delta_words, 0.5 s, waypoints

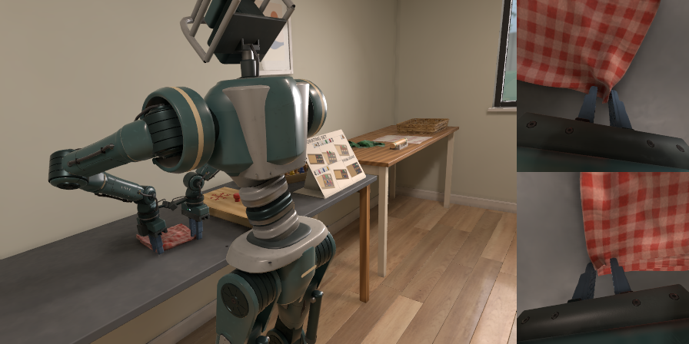R -274 522 1163, -8 100 0, -73 -5 68, 25. L -391 522 1067, 4 99 11, 74 5 -68, 20. Base. Camera 1336, -2 25 97, 100 8 0

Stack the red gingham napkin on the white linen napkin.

R left 1 down 1 close 8 L left 1 away 1 tipaway 0 close 4 B500500500
